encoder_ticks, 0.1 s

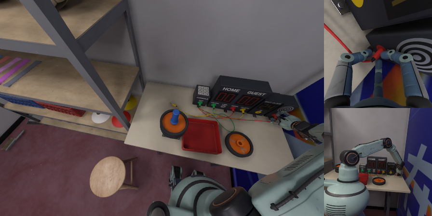R joints 51 61 74 91 33 -72, 529 -505 819, 71 -12 -69, 35 -79 50, 21, tips 0 -24 147, 14 8 143, -12 9 146. Torso joints 272. Base. Camera 39 223 1506, 51 10 -86, 20 -98 0
2624,2740,2895,3086,2425,1234,21,0,-24,147,14,8,143,-12,9,146,272,0,0,2048

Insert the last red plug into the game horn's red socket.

2626,2735,2908,3096,2427,1220,33,0,-23,146,25,15,147,-19,11,147,272,0,0,2048
